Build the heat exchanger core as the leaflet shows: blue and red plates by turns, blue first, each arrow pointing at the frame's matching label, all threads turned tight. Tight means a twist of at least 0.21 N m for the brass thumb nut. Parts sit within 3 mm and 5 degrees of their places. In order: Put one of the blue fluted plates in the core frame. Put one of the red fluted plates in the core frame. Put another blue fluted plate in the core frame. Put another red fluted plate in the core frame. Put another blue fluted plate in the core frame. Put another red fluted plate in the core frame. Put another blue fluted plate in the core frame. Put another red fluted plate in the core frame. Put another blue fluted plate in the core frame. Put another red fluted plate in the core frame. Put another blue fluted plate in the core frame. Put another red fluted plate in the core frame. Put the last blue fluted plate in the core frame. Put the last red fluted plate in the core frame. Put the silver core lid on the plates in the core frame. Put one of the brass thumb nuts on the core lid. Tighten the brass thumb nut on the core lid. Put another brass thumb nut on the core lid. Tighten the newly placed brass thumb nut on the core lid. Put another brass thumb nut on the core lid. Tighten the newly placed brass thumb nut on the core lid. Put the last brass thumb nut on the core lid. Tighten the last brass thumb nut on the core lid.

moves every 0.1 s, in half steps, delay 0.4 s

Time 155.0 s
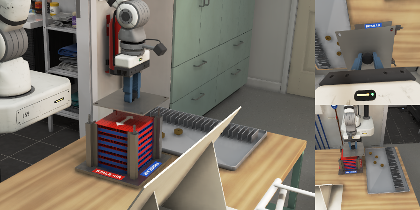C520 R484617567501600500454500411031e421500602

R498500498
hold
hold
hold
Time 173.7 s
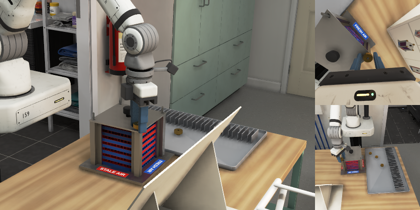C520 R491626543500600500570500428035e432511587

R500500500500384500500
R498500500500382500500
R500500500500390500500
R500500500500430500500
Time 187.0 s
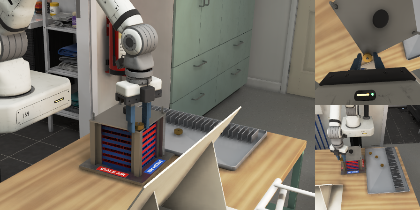C520 R491626543501600500578499562035e432511587

R500500502500612502500
R500500500500618502495
R500500500500618500500
R500500500500618500500
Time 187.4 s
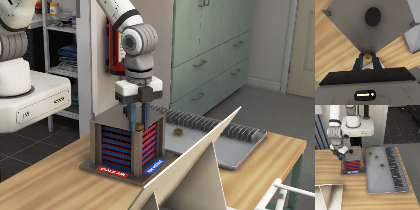C520 R491626543501600500598499522026e432511587

R500500502500618500500
R500500502500616500500
R498500502500616500500
R498500502500618500500
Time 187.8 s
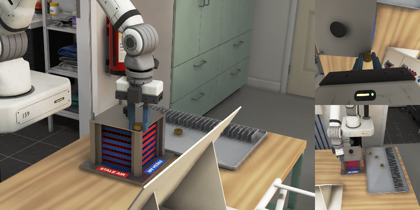C520 R492626543501600500587499451025e432511587

R498500502500618500500
R498500502502618500500
R498500502502616500500
R498500502500616500500
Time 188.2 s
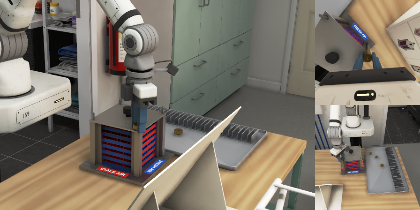C520 R492626543501600500522499402025e432511587

R497500504500618500500
R497500504502618500500
R499500504502618500500
R499500504502618500500
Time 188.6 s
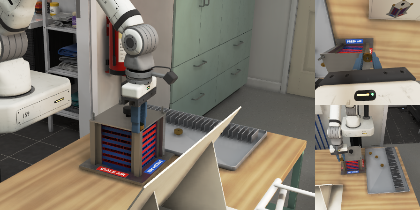C520 R492626543501600500442500418025e432511587

R499500504500616500500
R499500504500616500500
R499500504502618500500
R499500504502618500500
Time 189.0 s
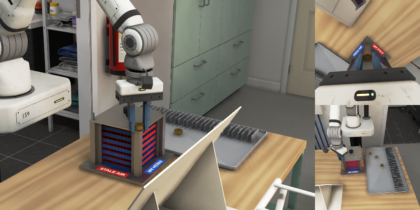C520 R491626543501600500401501489025e432511587

R499500504500618500500
R499500504500618500500
R501500504500618500500
R502500502500608500510
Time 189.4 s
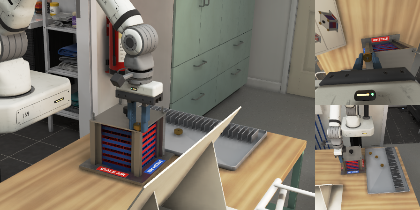C520 R491626543501600500432501573025e432511587

R502500502500566500500
R502500502500514500500
R500500502500454500500
R500500500500408500500
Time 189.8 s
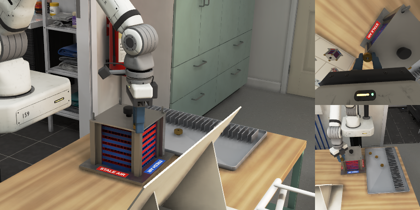C520 R491626543500600500504500600025e432511587

R500500500500386500500
R500500500500382500500
R498500500502384500500
R498500500502384500500
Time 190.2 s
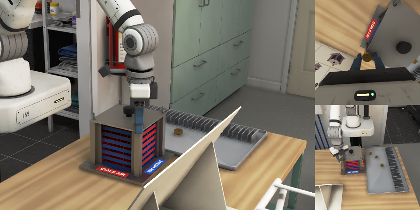C520 R491626543500600500475500597035e432511587

R500502500500382500500
R500500500500382498500
R500500500500382498500
R500500498500384500500
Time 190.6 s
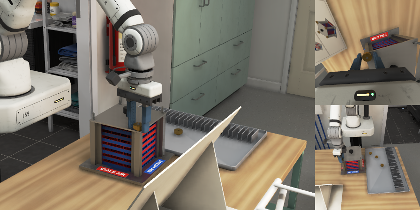C520 R491626543500600500407500537036e432511587

R500500500500382500500
R500500500500382500500
R498500500500384500500
R500500500500384500500
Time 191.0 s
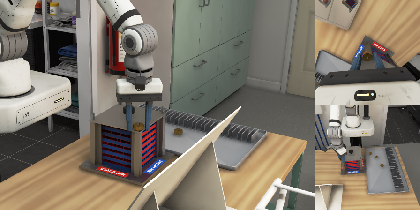C520 R491626543500600500406500465035e432511587

R500500502500382500500
R500500502500382498500
R498500500500384498500
R500500500500384500500
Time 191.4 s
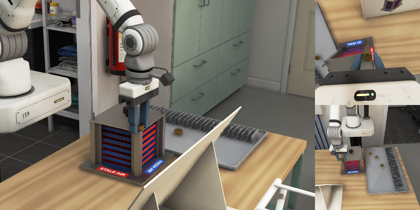C520 R491626543500600500463500407035e432511587

R500500500500382500500
R500500500500382500500
R498500500500384500500
R500500500500384498500
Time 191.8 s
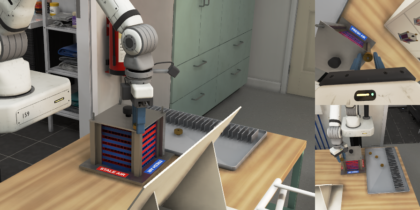C520 R491626543501600500544500410035e432511587

R500500500500382498500
R500500498500382498500
R500500498500382500500
R500500500500390500500
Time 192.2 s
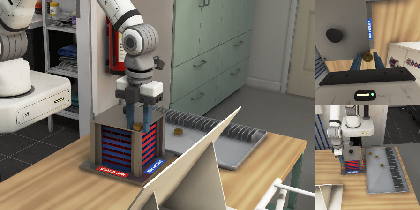C520 R491626543500600500596500473036e432511587

R500500500500430500500
R500500500500472498500
hold
hold
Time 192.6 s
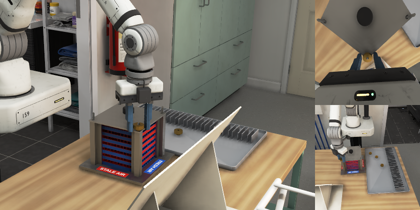C520 R491626543500600500581500558035e432511587

R500500500500506500464
R500500500500516500500
R500500500500552502500
R500502500500590502500
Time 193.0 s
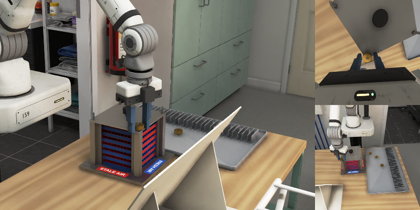C520 R491627543501600500578499562035e432511587

R500502502500612500500
R500502502500618500500
R500502502500618502500
R500502500500618502500
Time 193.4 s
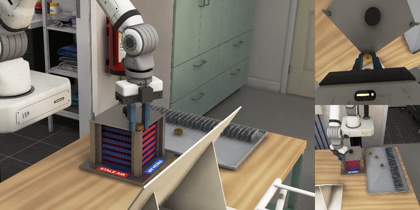C520 R491626543500600500595500532026e432511587

R500502502500618500500
R500502502500618500500
R498502502500616500500
R498502502500616502500
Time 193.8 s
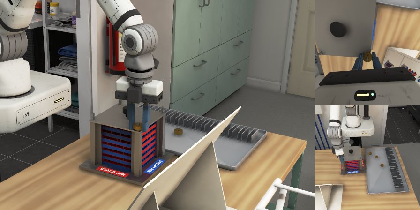C520 R492626543500600500587500451026e432511587

R500502502502618500500
R500502502502618500500
R500502502502618500500
R500502502502614500500
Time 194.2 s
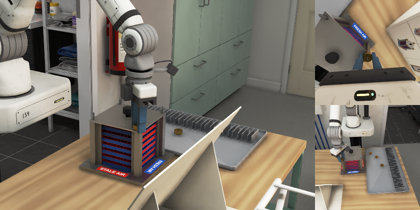C520 R492626543501600500522499402025e432511587

R500502502500596500500
R500502502500576500500
R500502502500566500500
R500502502500562500500
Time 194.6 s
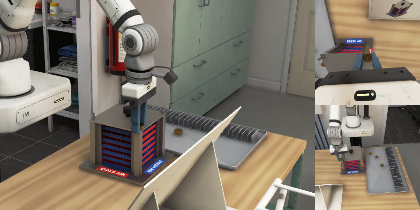C520 R492626543501600500436500424025e432511587

R499502504502562500500
R499502504500562500500
R499502504500562500500
R499502504502562500500
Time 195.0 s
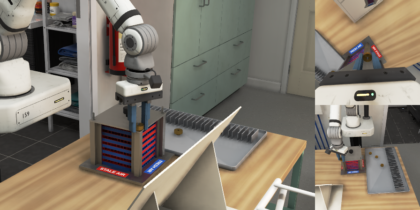C520 R491626543501600500408500461025e432511587

R500502502502564500500
R500502502500564500500
R500502502500564500500
R500502502500560500500
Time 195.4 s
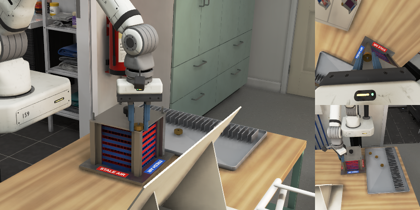C520 R491626543501600500400501505025e432511587

R500502502500546500500
R500502502500532500500
R500500500500488500500
hold
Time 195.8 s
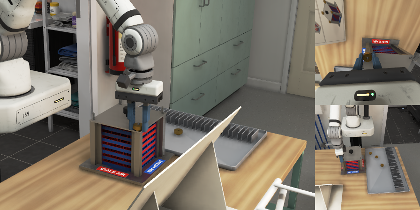C520 R491626543501600500409501542025e432511587

hold
hold
hold
R500500500500504500500
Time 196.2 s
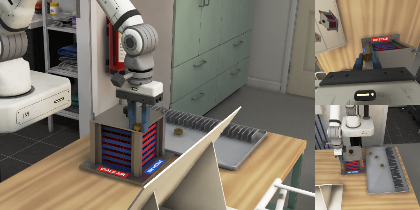C520 R491626543500600500410501544025e432511587

R500500500500510500500
hold
hold
hold
R500500500500504500517
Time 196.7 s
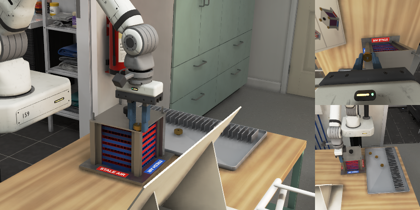C520 R491626543500600500411501546025e432511587

hold
hold
hold
hold
hold
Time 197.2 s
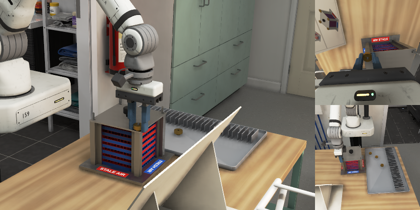C520 R491626543500600500412500547026e432511587

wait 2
R500486500
R500472502500498500500
R506456513500488500500
R513450530500474500500
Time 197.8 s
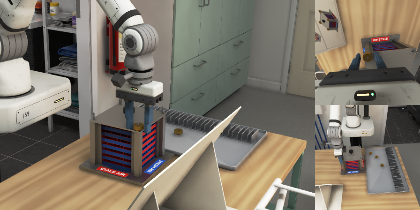C520 R491626543500600500412500548042e432511587

R527462561500448500500
R537480587500426502500
R543492600500412502500
R543494600500410502500
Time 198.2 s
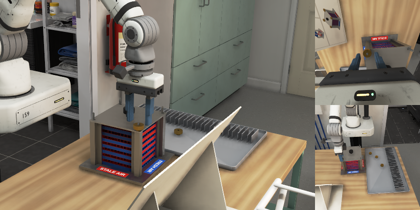C520 R493619545500600500408501540042e430508590

R541494600500410500500
R541496600502412500500
R541504600502412500500
R539516595502410502500
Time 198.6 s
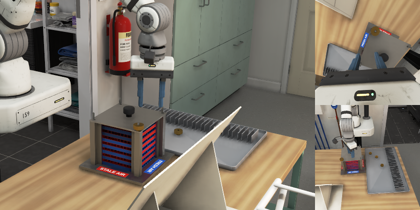C520 R502616567499600499403499475042e432506600

R534532591502410502500
R533548586502410500500
R531568582502412500500
R530580580502412500500
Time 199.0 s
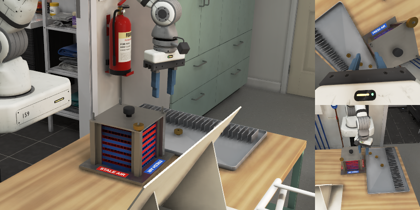C520 R509617585499600499431499427042e436506608

R528590575502412500500
R525592571504416499500
R521586560502428498500
R517572547502444498500
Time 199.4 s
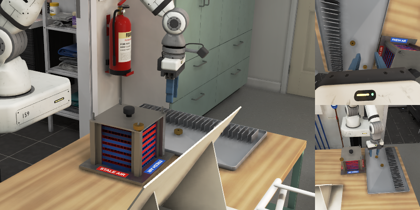C520 R517632605499600499496499400042e445512614

R509552530500464498500
R504534513500482498500
R501516504
hold
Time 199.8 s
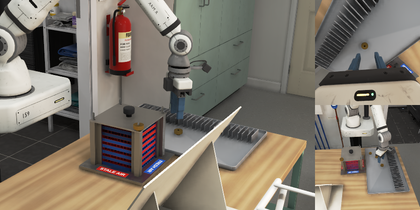C520 R521649616500600500543500410042e456522619

hold
hold
hold
hold
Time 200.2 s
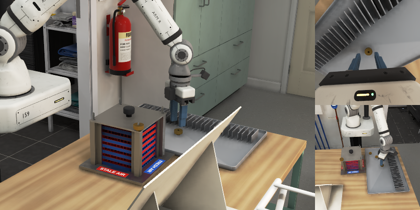C520 R521652617500600500547500412042e459524620

R500510498
R503520496
R505532497
R504538499
R502534498
R500526498
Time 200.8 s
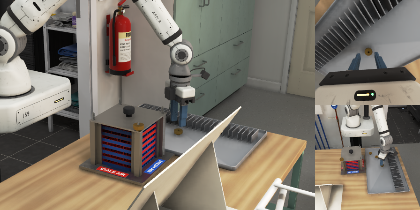C520 R521653617500600500547500412042e460525620

R500514500
hold
R500500500500500500480
R500500500
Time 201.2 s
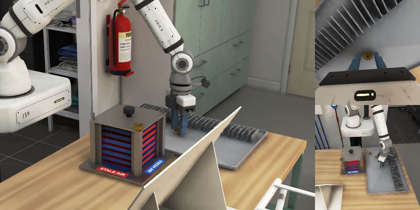C520 R522660617500600500547500412042e464530619

hold
hold
hold
hold
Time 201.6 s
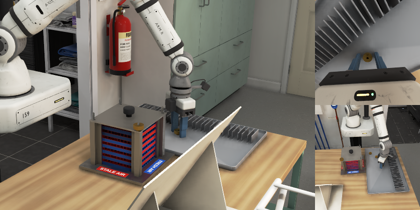C520 R522661617500600500547500412038e464530619

R500500500500500500493
R500500500500500500504
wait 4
R500488500
R498474498500496500490
R494452489500480500500
R490436476502460500500
R484426461502438500500
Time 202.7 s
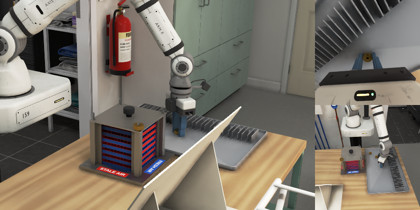C520 R522661617500600500547500412027e463530619

R479426452500422502500
R478428448500414500500
R478430448500412500500
R476430448500412500500
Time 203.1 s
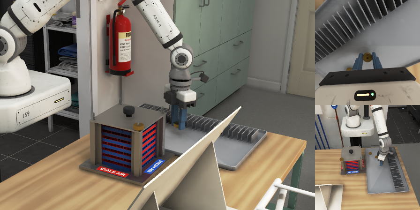C520 R521651613500600500563500422027e457522617

R478430448500412500500
R476432446500412500500
R475434443500412500500
R473442439500414500500
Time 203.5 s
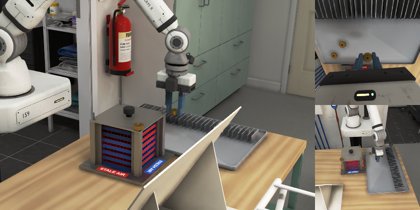C520 R516636603500600500596500473027e447513613

R472452437500416500500
R472468437500424500500
R473484443500436502500
R479498456500456500500
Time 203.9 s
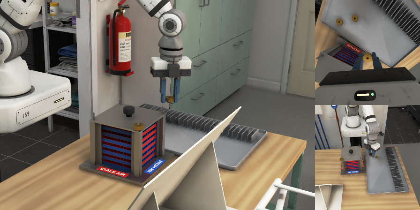C520 R511622591501600500594499534027e438507609

R488504472500474500500
R494504487498488500500
hold
hold
